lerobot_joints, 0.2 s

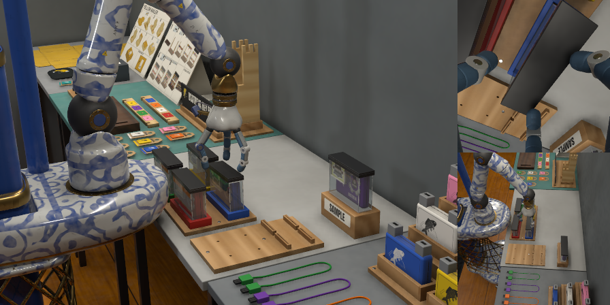R joints -5 12 -9 132 2 40 -6, 368 -17 140, -6 0 -100, 100 0 -6, 81, tips 0 -47 146, 41 24 146, -44 25 147. Torso joints 548. Base. Camera -230 -1540 780, 35 87 -35, 92 -39 -4
{"j1.pos": -4.9, "j2.pos": 11.8, "j3.pos": -8.6, "j4.pos": 132.2, "j5.pos": 2.5, "j6.pos": 39.5, "j7.pos": -5.5, "grip.pos": 57, "thumb_x.pos": 0.0, "thumb_y.pos": -47.4, "thumb_z.pos": 146.5, "index_x.pos": 41.0, "index_y.pos": 24.1, "index_z.pos": 146.2, "middle_x.pos": -44.2, "middle_y.pos": 25.4, "middle_z.pos": 146.8, "t1.pos": 548.2, "forward.pos": 0.0, "left.pos": 0.0, "turn_left.pos": 0.0}

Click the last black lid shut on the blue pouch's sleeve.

{"j1.pos": -5.4, "j2.pos": 12.7, "j3.pos": -8.2, "j4.pos": 131.4, "j5.pos": 2.8, "j6.pos": 36.9, "j7.pos": -4.8, "grip.pos": 56, "thumb_x.pos": 0.0, "thumb_y.pos": -47.7, "thumb_z.pos": 146.5, "index_x.pos": 41.1, "index_y.pos": 24.3, "index_z.pos": 146.1, "middle_x.pos": -42.5, "middle_y.pos": 24.0, "middle_z.pos": 146.5, "t1.pos": 548.3, "forward.pos": 0.1, "left.pos": 0.1, "turn_left.pos": 0.0}
